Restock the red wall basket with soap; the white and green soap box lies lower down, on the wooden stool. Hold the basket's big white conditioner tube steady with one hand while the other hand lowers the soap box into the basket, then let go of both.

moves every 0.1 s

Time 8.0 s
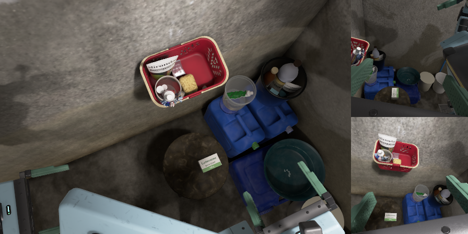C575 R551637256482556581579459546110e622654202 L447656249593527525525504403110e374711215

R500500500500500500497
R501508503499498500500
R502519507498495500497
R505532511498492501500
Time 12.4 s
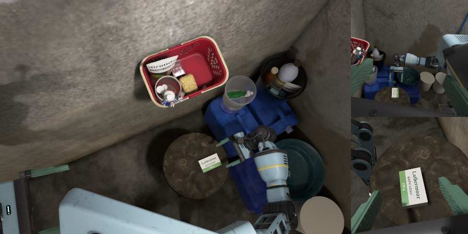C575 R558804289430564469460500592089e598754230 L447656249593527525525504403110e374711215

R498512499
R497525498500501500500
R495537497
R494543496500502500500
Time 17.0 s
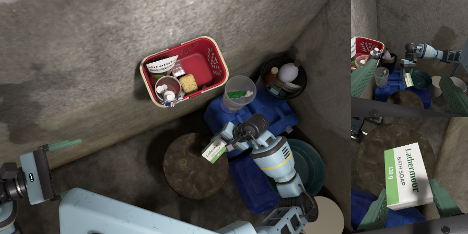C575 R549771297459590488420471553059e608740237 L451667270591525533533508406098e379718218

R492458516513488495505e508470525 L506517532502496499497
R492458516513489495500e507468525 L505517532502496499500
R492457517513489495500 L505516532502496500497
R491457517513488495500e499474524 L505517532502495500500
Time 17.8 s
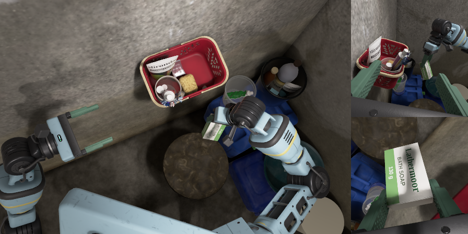C575 R542735312475596513404474510059e608718258 L456682298586522545543512411086e389724222

R491457518513489495500e492473520 L505517532502496499497
R491456518514489496500e491476518 L505517532502496499500
R491456517514488496500e488479518 L506517532502496500497
R491456517513488495500e487478518 L506516532502496500500
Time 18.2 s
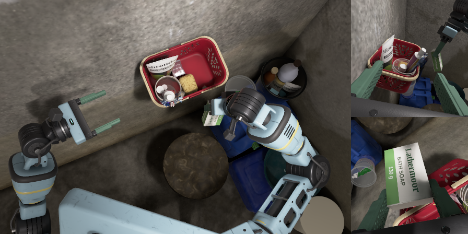C575 R538716319478594528403481488059e604707266 L458690312584520550548515414080e395725225

R490455517513488495500e488474516 L505516532502495499497
R490455517513488495500e488475514 L505516531502495499500
R490457516513489495500e490476511 L505514527501496500497
R491460516513490495500e488479511 L504513524501497500500
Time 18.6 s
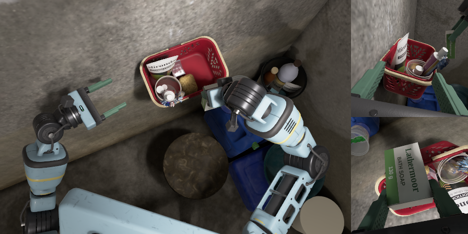C575 R534697326480589542405493469059e599697273 L461696324581518555553516417074e402725229

R493466513511492496500e492483507 L503510519
R495475509508494498500e496485503 L502507514501498499500
R497486505504496499500 L501503507
L500502502500499500500
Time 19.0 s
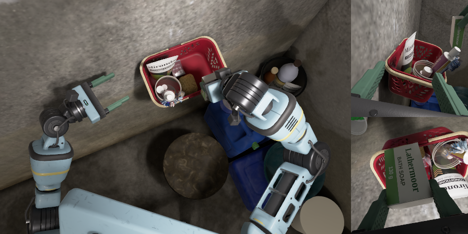C575 R532688330479585548408500461059e596690275 L461699329580517557555517418074e406724230

hold
L500499500
L502499501500500500497
R501501502503501502500 L507501504500499501500
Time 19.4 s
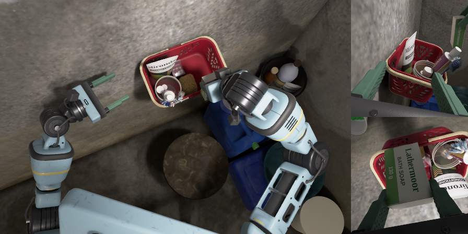C575 R532689330479585549408499461059e596691275 L462699330580517558555517418071e406724231

R502503505507502503500 L513504509499498501500
R504505508511502504500 L520506514498497502500
R505506510513502505500 L526508518498496503500
R505506511514503506500 L529509520499496503500
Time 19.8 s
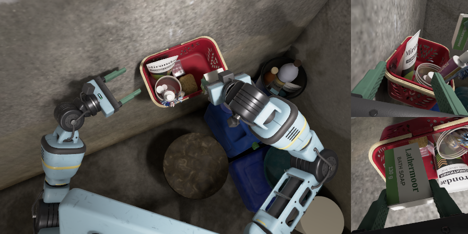C575 R534691334476574563406500465059e602693270 L471702336576521561558517421071e411721234

R505506512514503506500 L529509521499497502500
R504507515515503506500 L527508521499497501500
R502507519514503506500 L525507520
R496507526510502504500 L520506517
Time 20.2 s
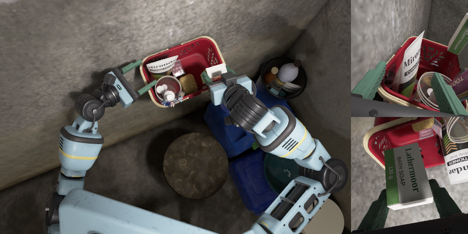C575 R535694341474557578405499469059e609696263 L483705345574523563560517422071e423714238

R492507531505501502500 L514505513
R493505522502501501500 L507503507
R497502508 Le495492503
Le487492501
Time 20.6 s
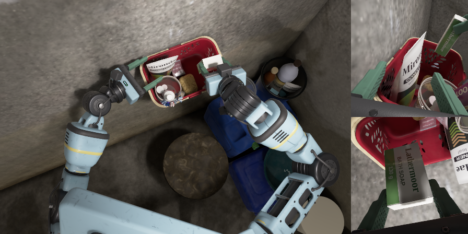C575 R533696349474555580405498470059e605699267 L486706348574523563561517422071e427709240

Le488492501
Le491492501
L500501500e492491502
Le493491502
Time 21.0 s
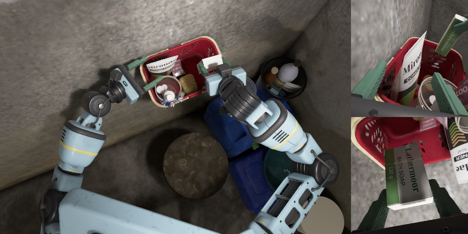C575 R533696349474555580405498470059e605699267 L486706348574523563561517422071e423705240

L500500500e494490501
Le495489501
Le495489501
hold
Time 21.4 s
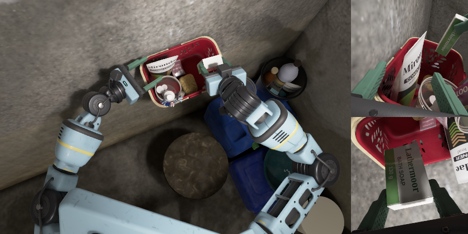C575 R533696349474555580405498470059e605699267 L486706348574523563561517422071e421701240

R498500504 L502501502500500500497e503492501
R495502512499500500500 L506502505
R495502513 L507502506
R497502507 L505502503499500500497
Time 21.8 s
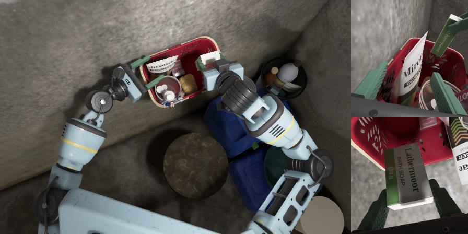C575 R531696353474556579405498470059e602699269 L488707350574523563561517422065e425698241

L501500500
L500499499500500501497
hold
L500500500500500500497
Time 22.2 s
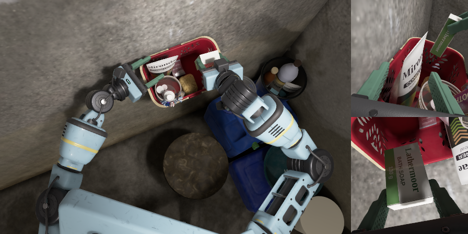C575 R531697353474555579405498470059e602700269 L488707349574524563560517422059e426698241

hold
L500500500500500500497
hold
L500500500500500500497
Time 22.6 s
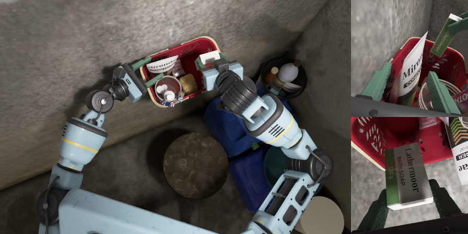C575 R531697353474555579405498470059e602700269 L488707349574523563561517422053e426698241

L500500500
R500499500 L500500500500500500497
hold
L500500500500500500497
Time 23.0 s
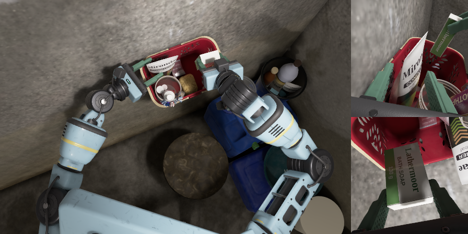C575 R531696353474555579405498470059e602700269 L488707349574523563561517422047e426698241

hold
L500500500500500500497
hold
L500500500500500500497
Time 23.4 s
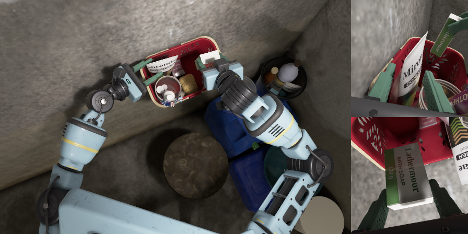C575 R531696353474555579405498470059e602700269 L488707349574523563561517422041e426698241

hold
L500500500500500500497
hold
L500500499500500500497
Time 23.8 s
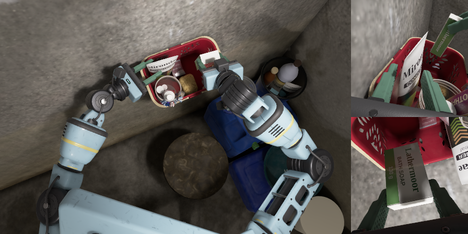C575 R531696353474555579405498470059e602700269 L488707349574523563561517422034e426698241

hold
L500500500500500500497
hold
L500500500500500500497
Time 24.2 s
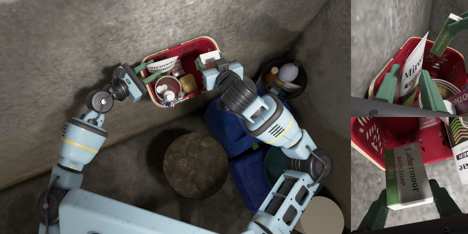C575 R531696353474555579405498470059e602700269 L488707349574524563561517422029e426698241

hold
L500500500500500500497
hold
hold
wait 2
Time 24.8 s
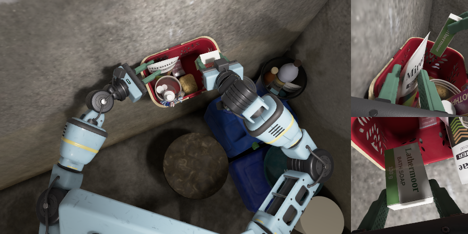C575 R531696353474555579405498470059e602700269 L488707349574524563561517422027e426698241

R499511504498500499500
R497524508497499498500
R495537510496499498500
R495544511496500498500
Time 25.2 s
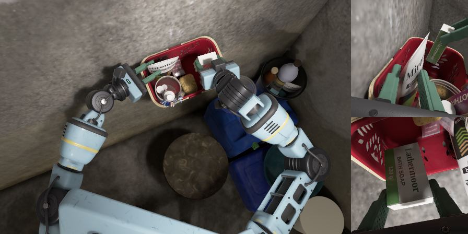C575 R530706356475559576405499469059e601702270 L488707349574524563561517422027e426698241

R496544510496500499500
R497540508497500499500
R498530506
R498520503
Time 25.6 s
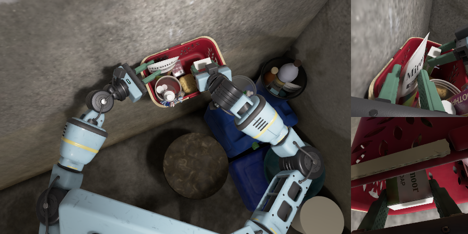C575 R529723360476563574405499469059e599707271 L488707349574524563561516422027e426698241

R499513502
R499510501
hold
R500502500
